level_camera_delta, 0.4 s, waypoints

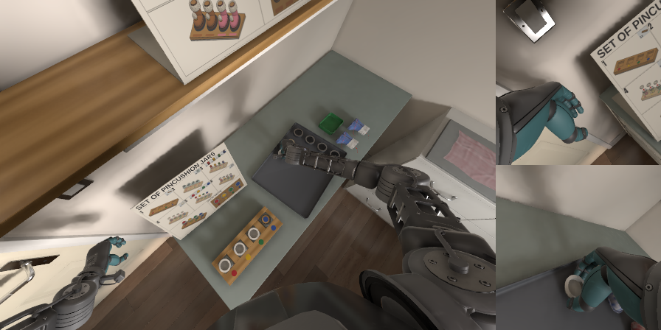R 198 848 406, 0 100 0, 8 0 100, 45, tips 15 15 125, 24 74 126, 6 75 125, -10 41 61. L -449 663 -69, -2 100 0, 58 1 -82, 29, tips 15 -25 124, 24 -69 125, 6 -69 126, -10 -40 66. Base. Head -19 69. Camera 871, 0 93 36, 100 0 0

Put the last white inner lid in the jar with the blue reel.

R490436469500500500485t500505500i500498500m500500501r500500501 L500500500500500500501t500500500i500500501m500500500r500500500 B500500499 E500500
